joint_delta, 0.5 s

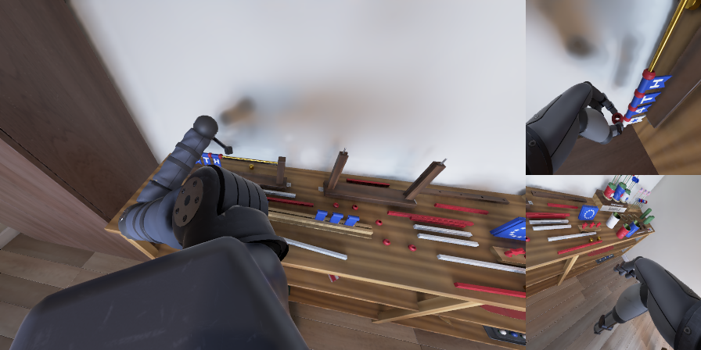R joints 72 48 -49 121 -121 102 -124, 511 -200 1177, 0 0 -100, 100 0 0, 96, tips 15 -12 123, 21 106 124, 4 106 125, -13 107 122, -28 104 102. L joints -48 28 79 116 16 -86 -6, 29 734 1041, -59 33 -74, -55 -83 6, 9, tips 15 -30 124, 15 -61 125, 6 -45 63, -10 -43 56, -22 -42 51. Torso joints 775. Base. Head 70 46. Camera 78 76 1488, 24 65 -72, 94 -34 0

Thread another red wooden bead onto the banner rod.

R502499501499501502499500 L483476521301419736437491t501484495i503515495m500500500r500500500l501501500 T499 B500500500 E499500
